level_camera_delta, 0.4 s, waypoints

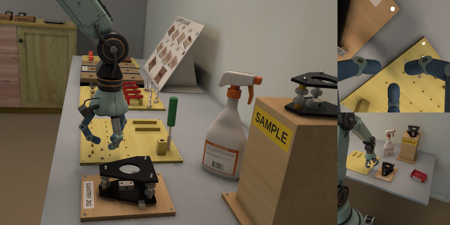R -120 382 765, 0 100 0, -52 0 85, 35, tips 0 -28 133, 21 12 133, -21 12 133. Base. Camera 440, 3 34 94, 99 -10 0

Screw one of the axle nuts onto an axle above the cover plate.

R484525525501480500483t500507500i492495500m507496500 B500500500
